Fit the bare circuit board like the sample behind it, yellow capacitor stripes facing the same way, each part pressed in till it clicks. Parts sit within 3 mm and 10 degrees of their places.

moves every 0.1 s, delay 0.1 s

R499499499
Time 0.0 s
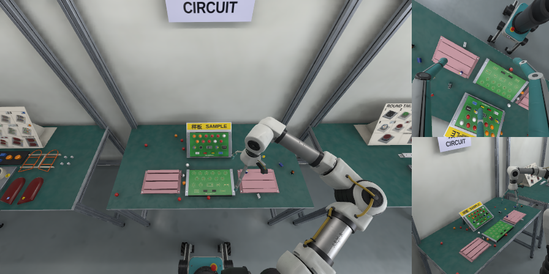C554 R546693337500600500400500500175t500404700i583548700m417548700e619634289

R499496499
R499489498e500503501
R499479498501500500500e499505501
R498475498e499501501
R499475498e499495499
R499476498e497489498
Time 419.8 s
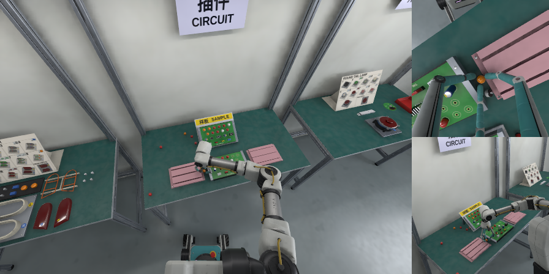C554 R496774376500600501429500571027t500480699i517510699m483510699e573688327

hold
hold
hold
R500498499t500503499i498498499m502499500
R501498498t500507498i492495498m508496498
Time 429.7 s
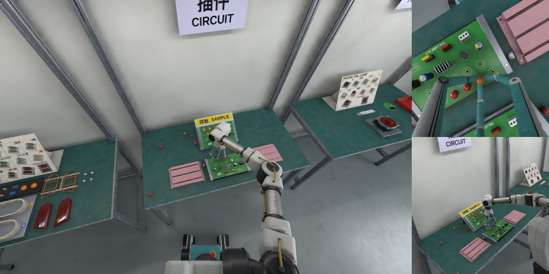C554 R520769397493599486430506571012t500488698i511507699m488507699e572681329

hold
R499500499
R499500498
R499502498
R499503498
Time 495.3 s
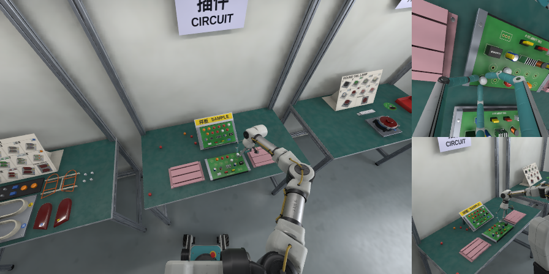C554 R560770408473596502404473500022t500489698i519510699m483510699e598669320

Ri497498500
R499498499t500490501i499500500m499500500
R499496499t500488501i501501500
R498495499t500487502m497501501
R499494499t500490502i502501501
R499492499t500493502
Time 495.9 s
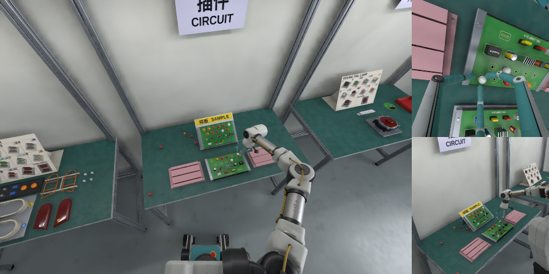C554 R559769408473596502404473500030t500478699i518511699m482510699e598669321

R500488499
R500486499
R499483499t500504500
R497486499500500496500t500506500i495497500m505497500
R493492498499500488500t500507500
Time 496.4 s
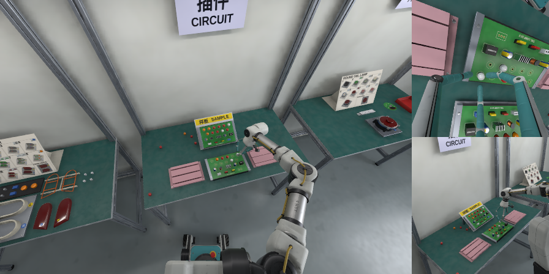C554 R559765408474596502404474500034t500474700i519511700m481511700e599667320

R489498498498500481500t500507500i495497500m505497500e477490514
R486501499498500479500t500507500i495497500m505497500e470488517
R489501499499500482500t500507500i495497500m505497500e472494517
Rt500507500i495497500m505497500e483496509
Rt500507500i495497500m505497500
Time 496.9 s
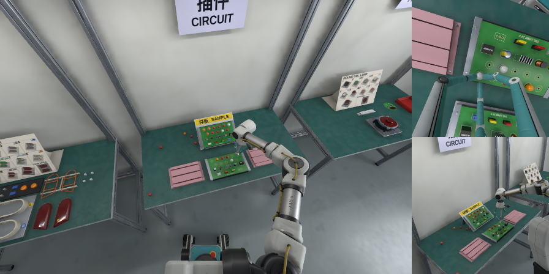C554 R557764407498600500400498501013t500485700i511506700m490506700e592662325

R500498499500500499500t500507500i495497500m505497500
R499500499t500507500i495497500m505497500
R498504499t500507499i495497499m504498499
R499506498t500506497i493496497m507496497
R499507498t500507497i492496497m508495497
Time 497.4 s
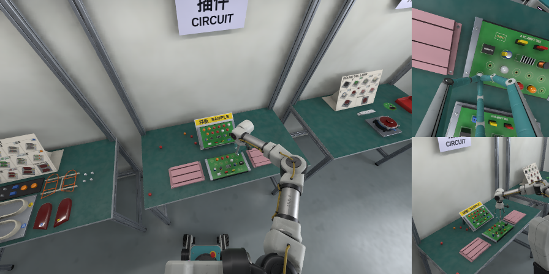C554 R557766407500600500400500500000t500494700i506503700m495503700e590662326

R500507499t500506498
R500509499t500507498i491495497m509494497
R499511499t500509497i489494496m511493496
R499513498
R499513499
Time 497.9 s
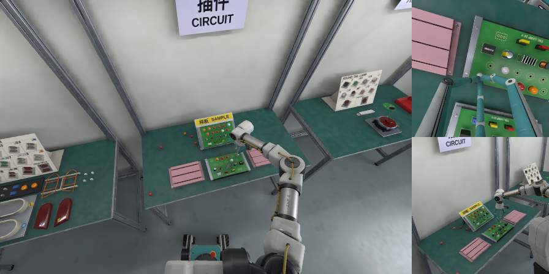C554 R558767409500600500400500501000t500495700i505503700m495503700e589663328

hold
hold
R499507499t500508497i490494496
R499502498t500504498i494497497m506497497
R500501498t500495500i503502499m496502499
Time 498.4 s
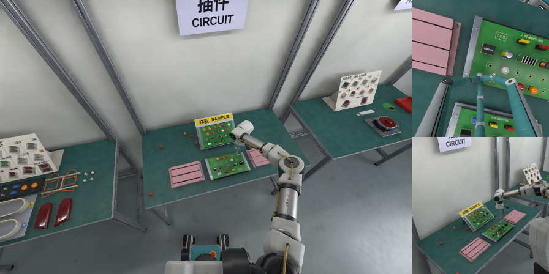C554 R558767409500600500400500501000t500494699i505503700m495503700e589664328

R500501498t500489500i509506500m490506500
Rt500488501i510506501
hold
Rt500498500
R499496499i501500500
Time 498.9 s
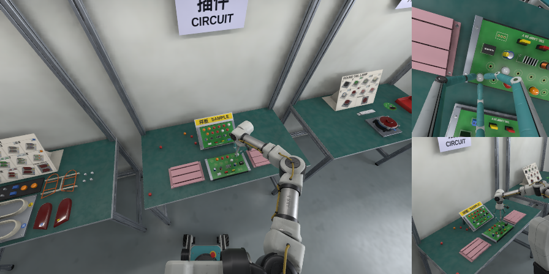C554 R557767407500600500400500501021t500482700i515509700m486508700e589663326

R499491499
R499484499
R499479498
R499476498
R499474499
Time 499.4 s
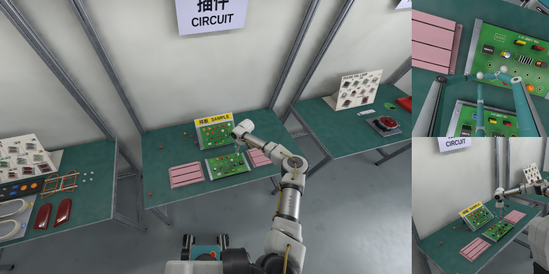C554 R557762407500600500400500501021t500483699i515509700m485508700e591661326

R499471499
R499471499e502485499
R499472499
R499481498
R499489499
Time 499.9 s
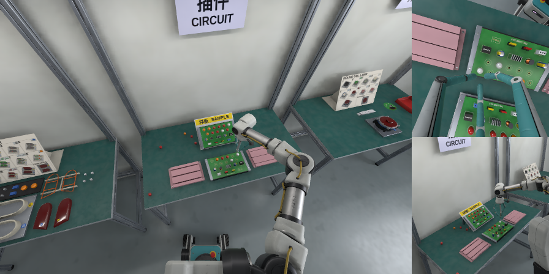C554 R557751407500600500400500501021t500483699i515509700m485508700e593655325

hold
R499498499
hold
B500500501
B501500506
B504501516
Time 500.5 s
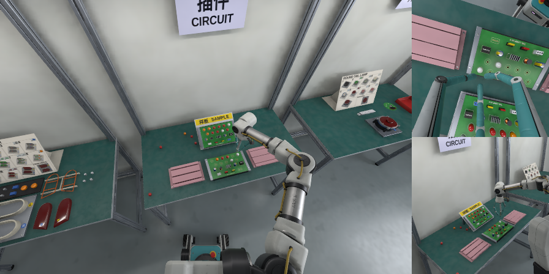C554 R557749407500600500400500501021t500483699i515509700m485508700e593654325

B507502529
B509502541
B512503551
B514504560
B516504568
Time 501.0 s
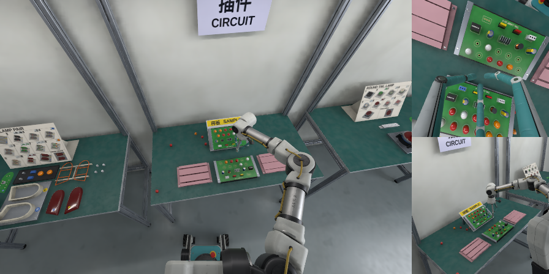C554 R557749408500600500400500500022t500483699i515509700m485508700e592654325

B516504574
B517505578
B518505580
B518505580
B518505578
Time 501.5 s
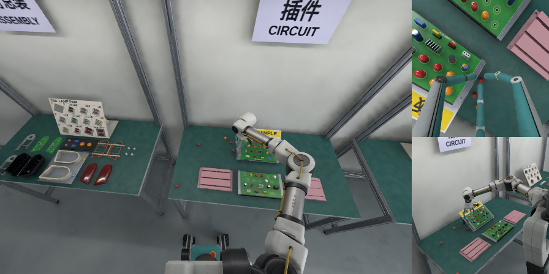C554 R557749407500600500400500501022t500483699i515509700m485508700e592654325

B517504574
B515504568
B513504560
B512503551
B510502541
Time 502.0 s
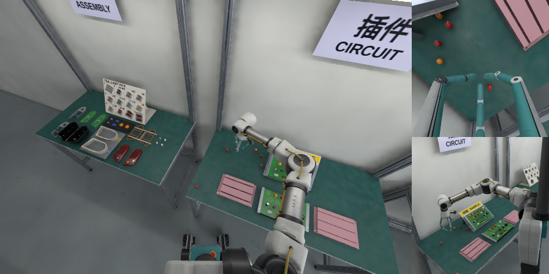C554 R557749407500600500400500501022t500483699i515509700m485508700e593654324

B507501530
B503501517
hold
hold
hold
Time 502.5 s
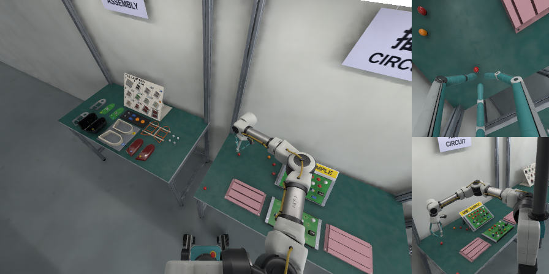C554 R558749407500600500400500501022t500483699i515509700m485508700e593654324

hold
hold
hold
R501508501500499500500t500497500i503502500m496502500
R503519504500498500500
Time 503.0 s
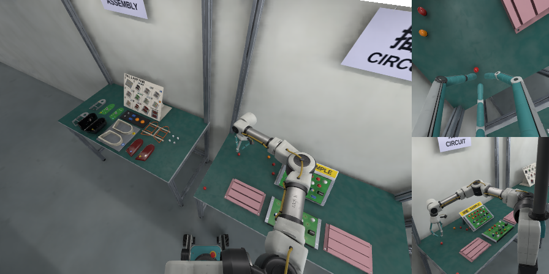C554 R557749407500600500400500501022t500482699i515509700m485508700e593654325

R504529505500497500500t500497500
R504532505500497500500
R503528503
R501522501501498499500
R500512500
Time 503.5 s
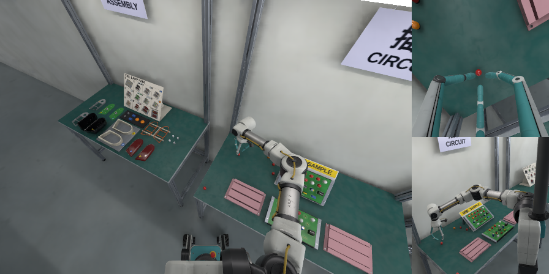C554 R559762409500600499400500497029t500479699i518510700m482510700e589661326

R499505499
hold
R499499498
hold
hold
hold
